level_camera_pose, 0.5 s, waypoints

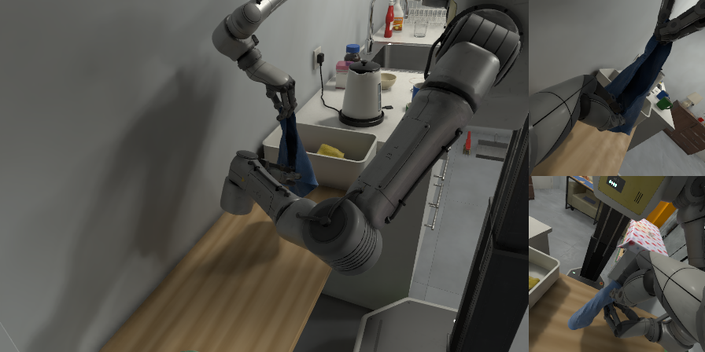R 21 443 1003, 8 99 10, 86 -2 -51, 0, tips 18 48 133, 18 63 136, 6 57 134, -11 55 131. L 45 605 943, 86 36 36, 40 -4 -92, 0, tips 17 -42 135, 25 -55 136, 7 -55 136, -11 -51 132. Camera 818, -3 54 84, 100 6 0
R505611501508599510586498449000t500500500i500500500m500500500r500500500 L511651486586536536540496408000t500500500i500500500m500500500r500500500

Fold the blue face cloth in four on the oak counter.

R505611502510599507567498426000t503528485i503477491m500493497r500501500 L510651484584537540544497410000t505462481i495521490m499512494
